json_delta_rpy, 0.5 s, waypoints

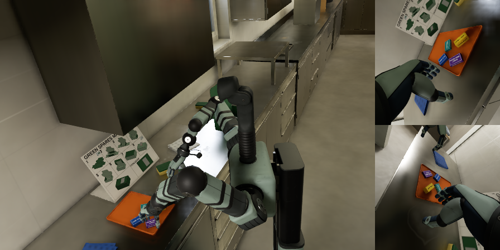R 386 -183 1033, 0 0 -100, 81 58 0, 55, tips 12 6 104, 17 73 105, 3 73 105, -11 73 102. L 474 96 1021, 6 7 -100, -75 66 0, 58, tips 12 -4 105, 18 -75 105, 3 -75 105, -11 -75 102. Base. Camera 122 990 1975, 13 -87 -48, -99 -7 -14

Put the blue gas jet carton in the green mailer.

{"right": {"position": {"x": -0.4, "y": 0.2, "z": 0.2}, "rotation": {"roll": -0.1, "pitch": 0.0, "yaw": 0.0}, "grip": 0.69, "thumb": {"thumb_x": 0.1, "thumb_y": -0.2, "thumb_z": 0.0}, "index": {"index_x": 0.0, "index_y": 0.2, "index_z": 0.0}, "middle": {"middle_x": 0.0, "middle_y": 0.2, "middle_z": 0.0}, "ring": {"ring_x": 0.0, "ring_y": 0.2, "ring_z": 0.0}}, "left": {"position": {"x": 127.4, "y": -128.7, "z": -46.9}, "rotation": {"roll": 5.2, "pitch": -4.0, "yaw": -10.0}, "grip": 0.73, "thumb": {"thumb_x": 0.1, "thumb_y": 0.3, "thumb_z": 0.0}, "index": {"index_x": 0.0, "index_y": -0.2, "index_z": 0.0}, "middle": {"middle_x": 0.0, "middle_y": -0.2, "middle_z": 0.0}, "ring": {"ring_x": 0.0, "ring_y": -0.2, "ring_z": 0.0}}, "base": {"forward": -0.2, "left": 0.0, "turn_left": 0.0}}
